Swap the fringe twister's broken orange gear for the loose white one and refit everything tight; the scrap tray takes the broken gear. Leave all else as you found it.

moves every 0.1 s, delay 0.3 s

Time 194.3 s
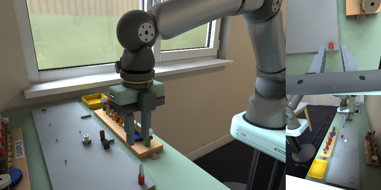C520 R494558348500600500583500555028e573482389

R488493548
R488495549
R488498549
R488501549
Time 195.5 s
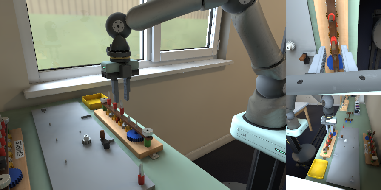C520 R480561401500600500583500555028e567478409

R500510500
hold
hold
R500500499500500500472
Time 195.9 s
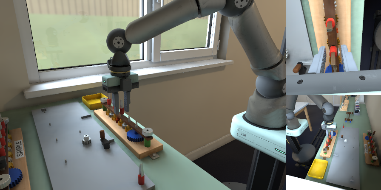C520 R480570401500600500583500555028e564480408

hold
hold
hold
hold
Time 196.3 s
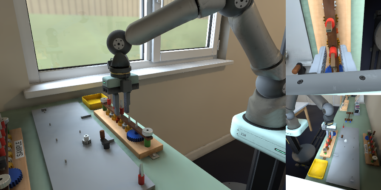C520 R480570401500600500583500555013e564480408

hold
R500488500
R500478498
R503476487
R505485474
R508491461
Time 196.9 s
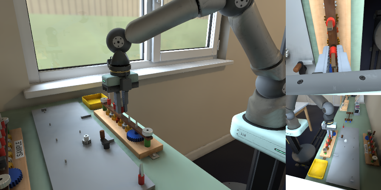C520 R480565401500600500583500555013e566479408

R509494454
R509499451
R510503451
R510506452
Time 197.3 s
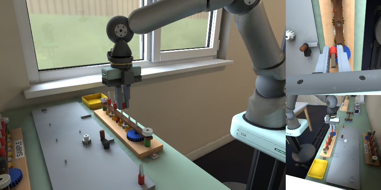C520 R483560385500600500583500555013e569478403

R510509452
R509514453
R509519455
R508525461
